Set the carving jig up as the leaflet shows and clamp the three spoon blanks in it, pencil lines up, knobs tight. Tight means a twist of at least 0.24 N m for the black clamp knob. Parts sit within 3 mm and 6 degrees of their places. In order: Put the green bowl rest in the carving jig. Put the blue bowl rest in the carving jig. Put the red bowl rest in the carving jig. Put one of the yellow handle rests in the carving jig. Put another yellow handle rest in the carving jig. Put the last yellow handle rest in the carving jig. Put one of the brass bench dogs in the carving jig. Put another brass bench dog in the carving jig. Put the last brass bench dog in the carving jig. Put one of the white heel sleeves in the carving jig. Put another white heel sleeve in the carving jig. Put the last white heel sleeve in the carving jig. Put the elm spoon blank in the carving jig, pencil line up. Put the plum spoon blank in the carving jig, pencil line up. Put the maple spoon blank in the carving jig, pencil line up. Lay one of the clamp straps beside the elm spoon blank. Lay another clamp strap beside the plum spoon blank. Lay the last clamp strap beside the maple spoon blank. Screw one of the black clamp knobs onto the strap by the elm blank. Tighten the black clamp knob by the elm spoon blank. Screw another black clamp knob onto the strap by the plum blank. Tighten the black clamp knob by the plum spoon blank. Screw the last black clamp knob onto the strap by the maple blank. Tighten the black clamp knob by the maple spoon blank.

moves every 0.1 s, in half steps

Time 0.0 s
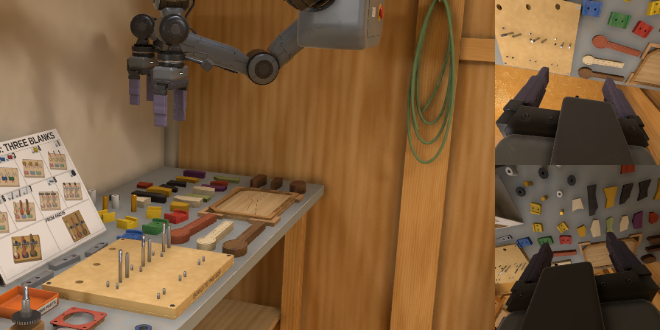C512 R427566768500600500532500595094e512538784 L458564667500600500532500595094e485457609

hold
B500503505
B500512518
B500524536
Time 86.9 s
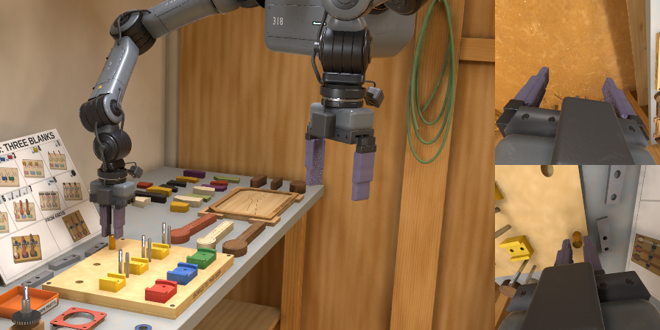C512 R426629654500600500405500533022e429513712 L538564518500600500441500581094e601457508

R508434551500500500510
R507454581
R498472604
R487482608
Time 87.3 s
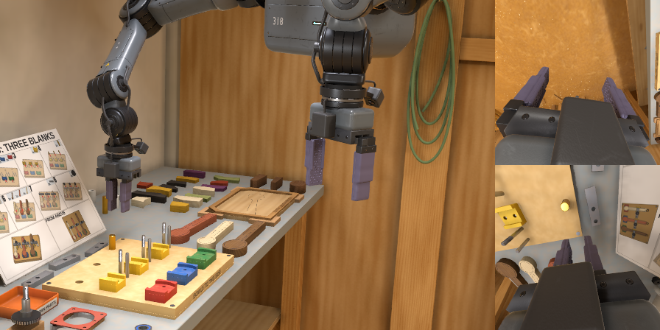C512 R427618666499600499405499533024e433502729 L538564518500600500441500581094e601457508

R477488608
R467490606
R460492602
R452496599
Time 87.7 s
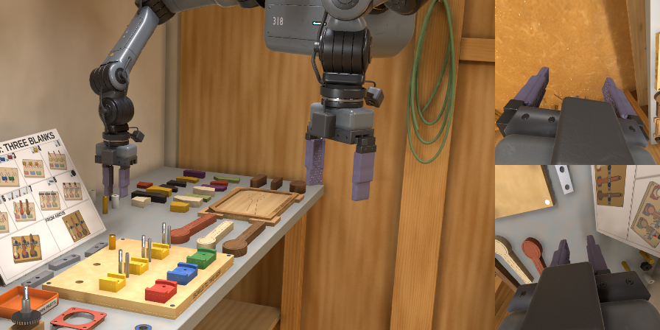C512 R420615693500600500405500533032e440493742 L538564518500600500441500581094e601457508

R449498596
R444500597
R441502594
R438502590
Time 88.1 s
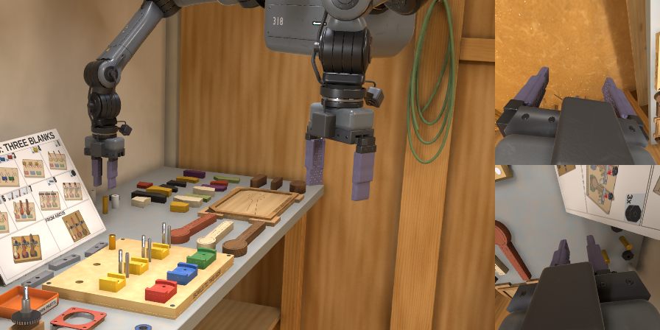C512 R408616714500600499405500533032e444489747 L538564518500600500441500581094e601457508

R436506587
R434510587
R436514579
R438516569e475526471
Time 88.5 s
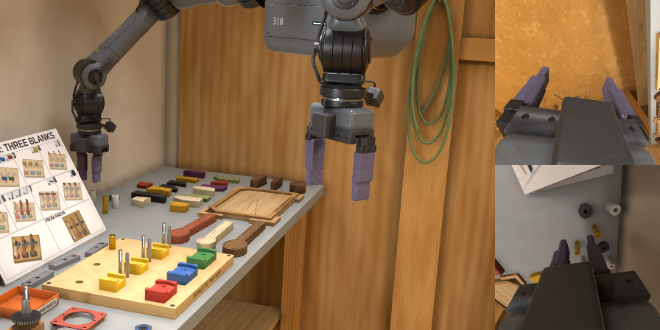C512 R393617733500600499405500533032e443492745 L538564518500600500441500581094e601457508

R454522550e476526469
R473526525
R494524509502500500500
R500512502
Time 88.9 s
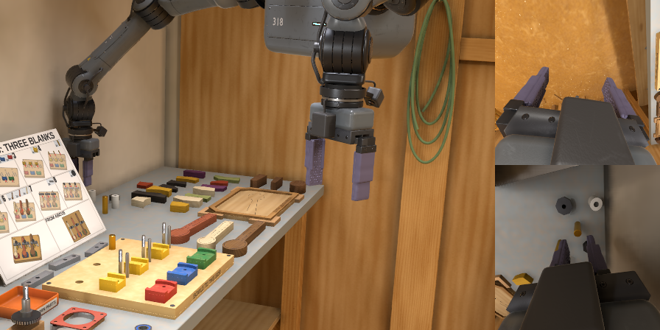C512 R387623740500600499405500532032e439497739 L538564518500600500441500581094e601457508

hold
hold
hold
hold
R500516500
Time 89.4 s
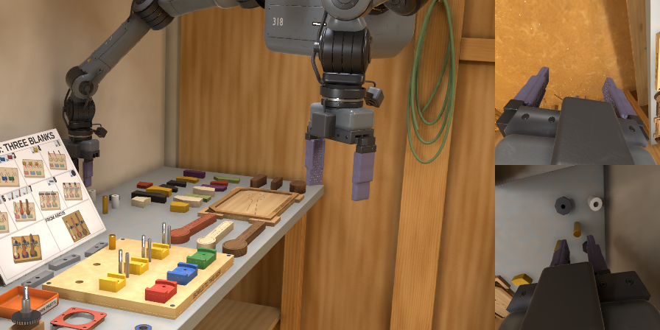C512 R387623740500600500405500532032e439498739 L538564518500600500441500581094e601457508

R498534498
R500550498
R500554500
R500544500
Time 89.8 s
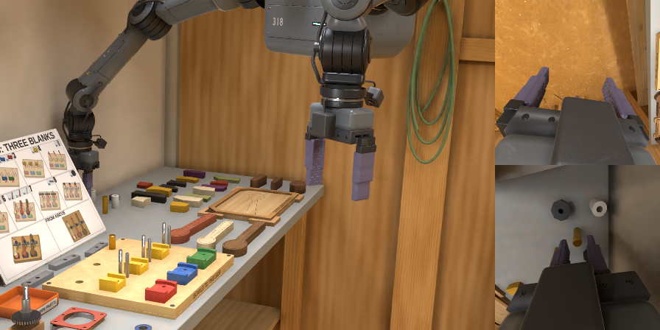C512 R387633740500600500405500533032e437506733 L538564518500600500441500581094e601457508

R500530500
R500514502
R500504500
hold
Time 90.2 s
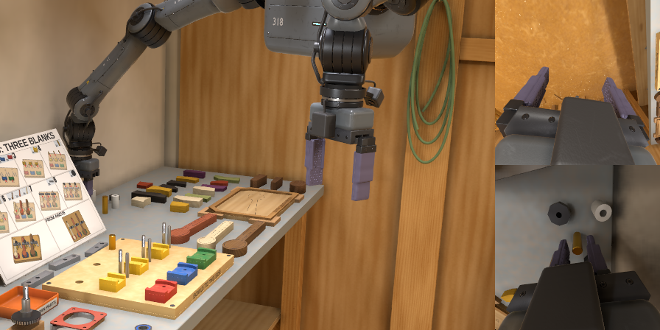C512 R387637740500600500405500532032e437509731 L538564518500600500441500581094e601457508

R500500500500500500468
hold
hold
hold
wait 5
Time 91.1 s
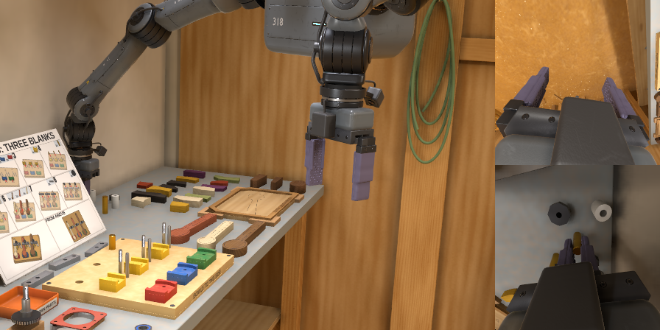C512 R387637740500600500405500532015e437509731 L538564518500600500441500581094e601457508

hold
R500496500
R500480500
R500460498
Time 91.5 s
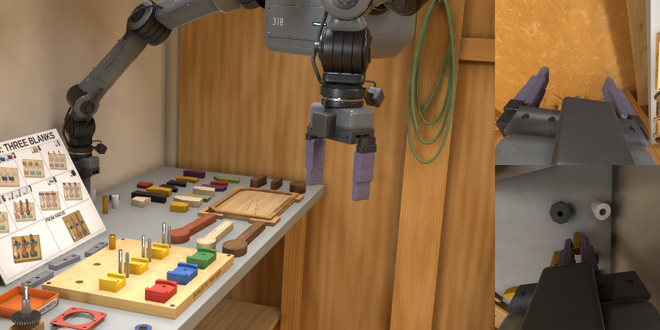C512 R387634740500600500405500532015e437508732 L538564518500600500441500581094e601458508

R506438489
R519426475
R534428454
R545440435
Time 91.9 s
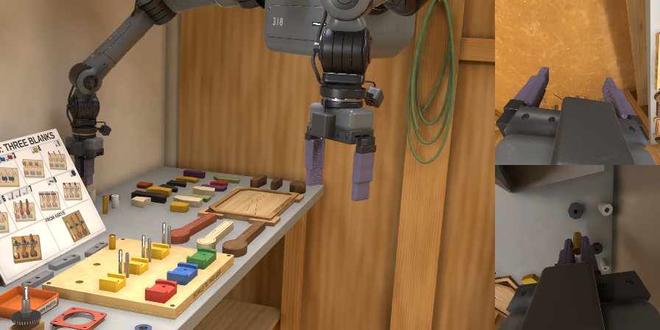C512 R392619732499600500405499533015e441494742 L538564518500600500441500581094e601458508

R550454422
R551466416
R550474412
R548480410
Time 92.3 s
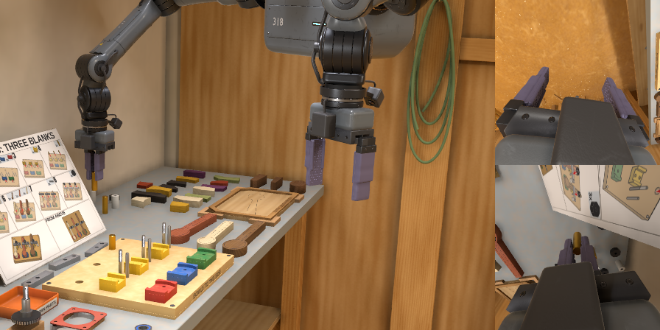C512 R403611714499600500405499533015e444488747 L538564518500600500441500581094e601457508

R546486409
R547492407
R543496404
R539498404e468516463
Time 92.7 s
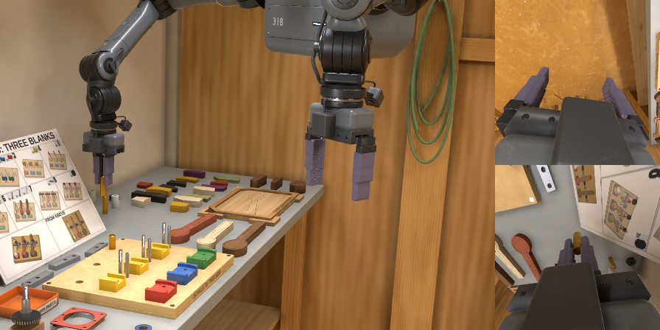C512 R413610693500600500405500533015e441491743 L538564518500600500441500581094e601457508

R537500403e466524455
R532502400e465530448
R533510403
R528510399
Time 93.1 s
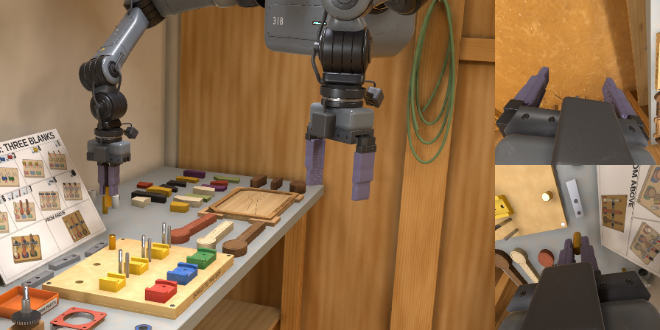C512 R420611671500600500405500533015e434497732 L538564518500600500441500581094e601457508

R524514399
R518516400
R512518398
R508522398e476536406
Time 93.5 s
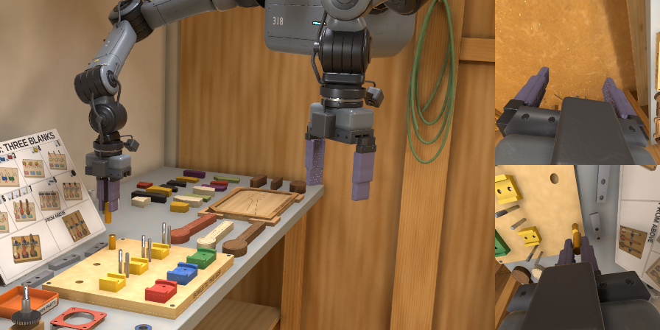C512 R424615649500600500405500533015e427506715 L538564518500600500441500581094e601457508

R501528400e482534403
R494532405e490534404
R491538419
R488542437
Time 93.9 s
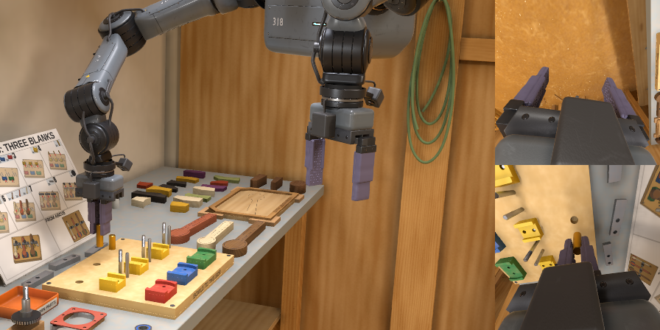C512 R422623629500600500405500532015e424514694 L538564518500600500441500581094e601457508

R490538466
R496530487
R498516500
hold
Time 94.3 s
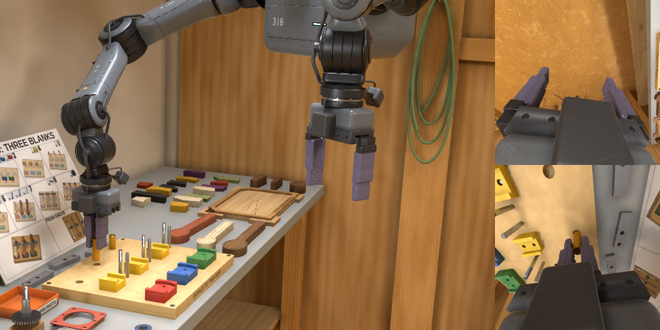C512 R421628626500600500405500533015e426518688 L538564518500600500441500581094e601457508

hold
hold
R502504500
R504510501
R504514501
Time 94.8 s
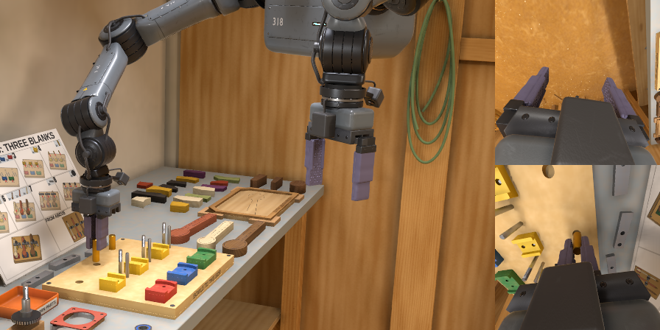C512 R422629626500600500405500532015e426518688 L538564518500600500441500581094e601458508

R502514500
R500512500
R500512500
R500512500
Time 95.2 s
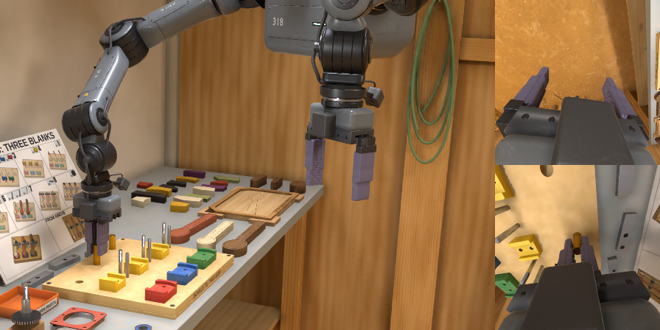C512 R422632627500600500405500533015e427520687 L538564518500600500441500581094e601458508

R500514500
R500514500
R500512500
R500506500
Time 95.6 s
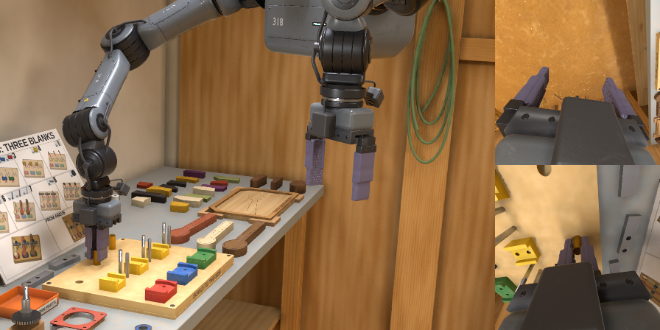C512 R422635626500600500405500532015e428521686 L538564518500600500441500581094e601458508

hold
hold
R500502500500500500515
R500502500500500500507
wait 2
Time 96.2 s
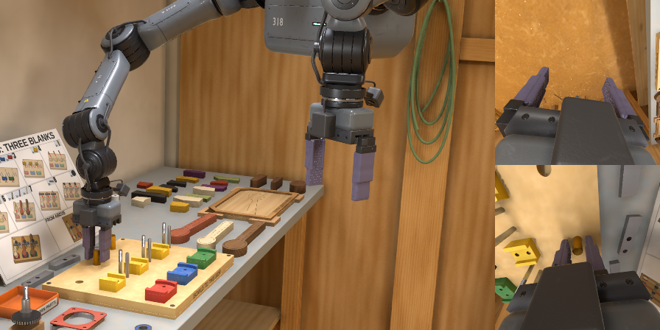C512 R422635626500600500405500532024e428522686 L538564518500600500441500581094e601458508

R500490502
R500470502
R496450509
R495436524e483460537
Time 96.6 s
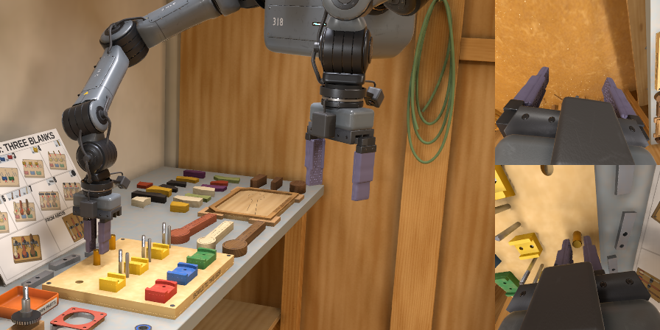C512 R422629627500600500405500532022e426519689 L538564518500600500441500581094e601458508

R492438549500500500510
R487458579
R484476601
R483484607
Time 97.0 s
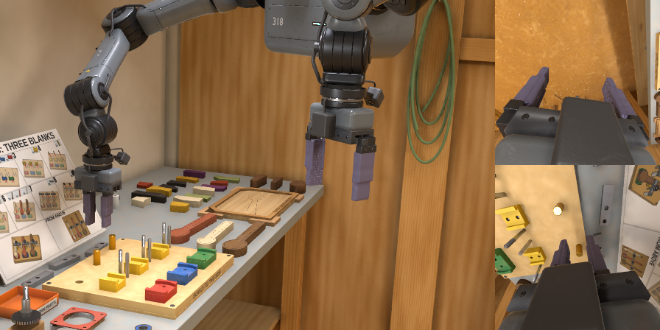C512 R419619643499600500405500532032e425510706 L538564518500600500441500581094e601458508

R484486605
R484490605
R484492605
R483492607
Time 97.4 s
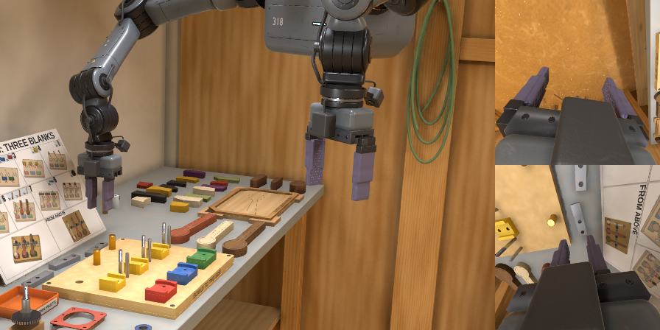C512 R416617666500600500405500532032e430503724 L538564518500600500441500581094e601458508

R483492607e530460567
R483494607e529458559
R484496605
R483498607
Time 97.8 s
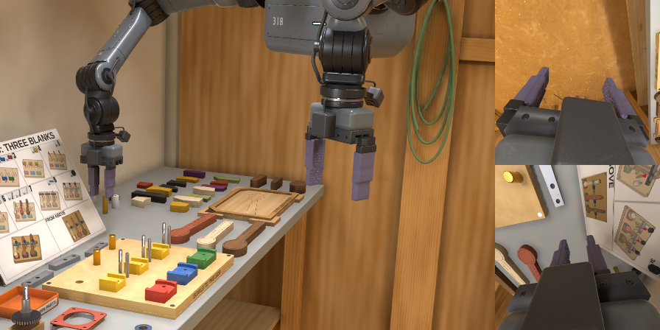C512 R412615690500600500405500532032e437494738 L538564518500600500441500581094e601457508

R483500607
R483500607
R484502605
R482502604
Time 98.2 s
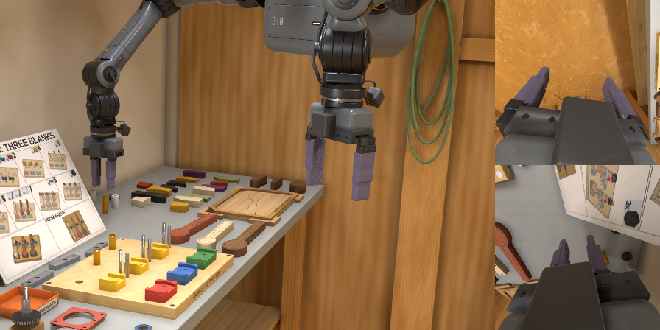C512 R408615713500600500405500532032e444489747 L538564518500600500441500581094e601457508

R483506607
R484508605
R485512599
R485518587
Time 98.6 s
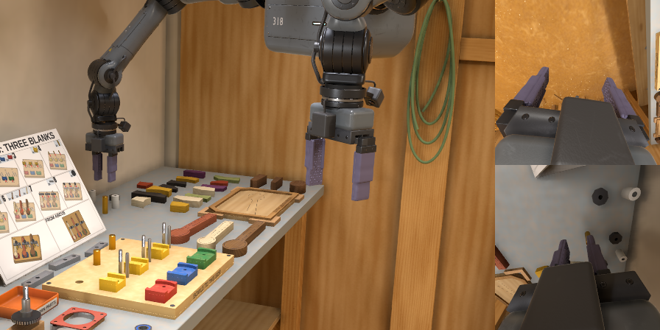C512 R405617736500600500405500532032e447487750 L538564518500600500441500581094e601457508

R490524563
R495528534
R498522510
R500510500
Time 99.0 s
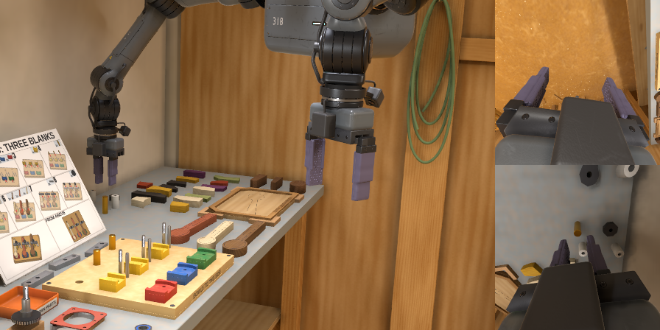C512 R403623745500600499405500532032e446490748 L538564518500600500441500581094e601457508

R500502500
hold
hold
R500516500
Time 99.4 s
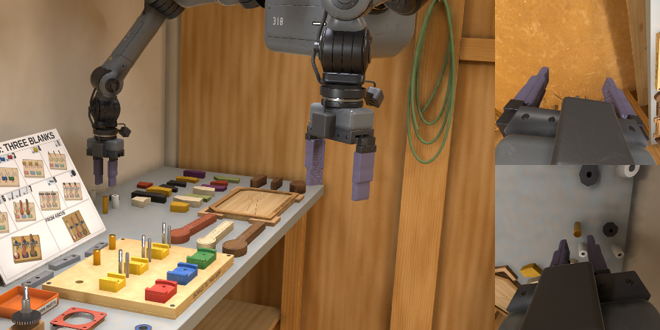C512 R403623745500600500405500532032e446490748 L538564518500600500441500581094e601457508

R498536500
R500550498
R500554500
R500544500
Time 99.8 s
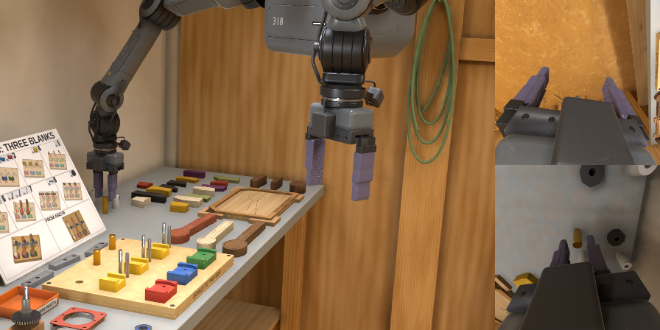C512 R403634745500600500405500532032e443498743 L538564518500600500441500581094e601457508

R500528500
R498512500
R500504500
hold
R500500500500500500468
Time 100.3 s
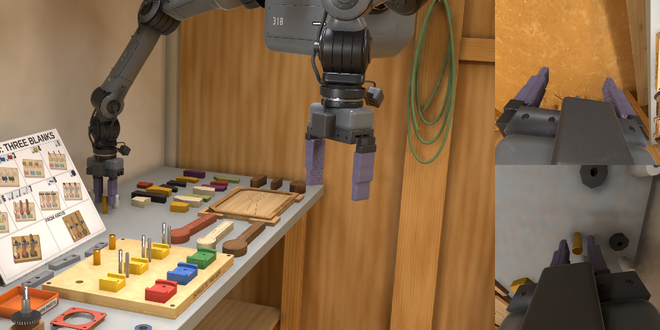C512 R403637745500600500405500532032e442501741 L538564518500600500441500581094e601457508

R500500500
hold
hold
hold
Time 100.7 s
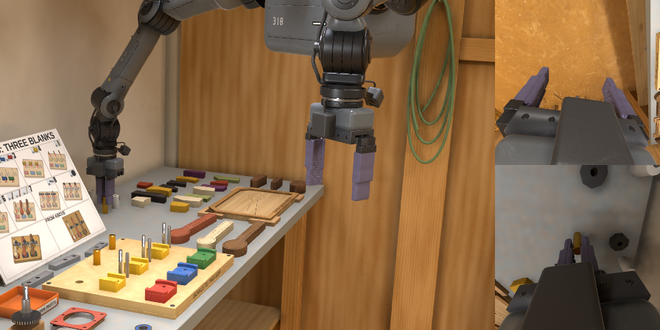C512 R403637745500600500405500532015e442501741 L538564518500600500441500581094e601457508

hold
R500496500
R500480500
R499460496
R502448470
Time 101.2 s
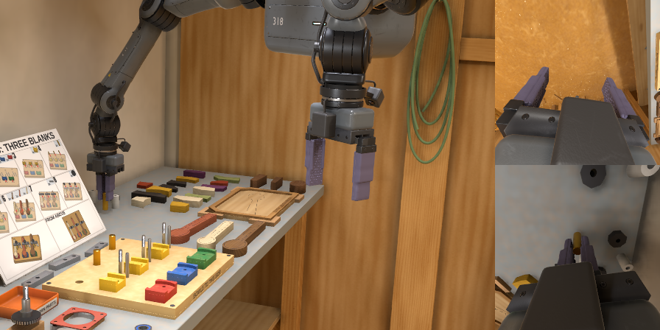C512 R403632745500600500405500532015e443497743 L538564518500600500441500581094e601457508

R506446438500500500500
R509454414
R509466402
R510474396
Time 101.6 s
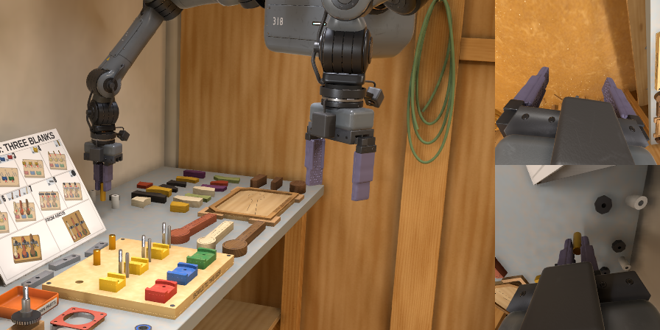C512 R405623731499600500405499532015e444491746 L538564518500600500441500581094e601457508

R511478392
R513482392e476510475
R511486392
R509488394
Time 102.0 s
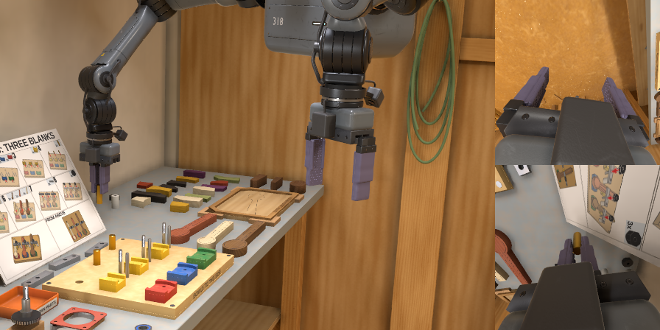C512 R407618704499600500405499532015e440493742 L538564518500600500441500581094e601457508

R512490394
R512490394
R510492394
R511494392e465524438
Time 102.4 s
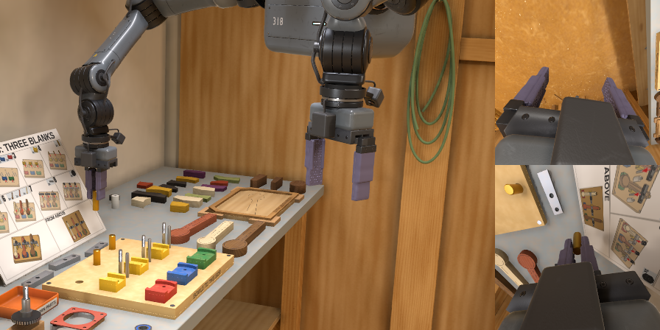C512 R410616681500600500405500532015e434498732 L538564518500600500441500581094e601457508

R511494392e465524430
R511496392e467526426
R510498394
R511498392
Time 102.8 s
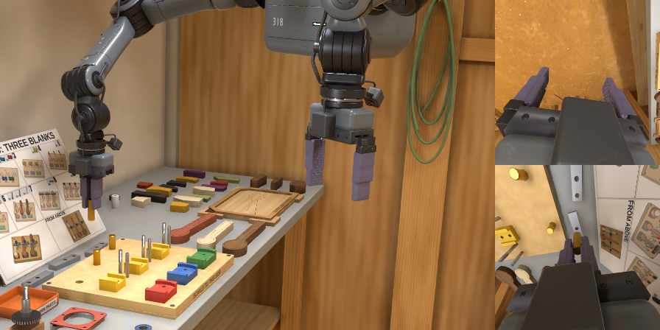C512 R412615657500600500405500532015e427504716 L538564518500600500441500581094e601457508

R511500392
R511504392
R510504394
R510506394e495518401
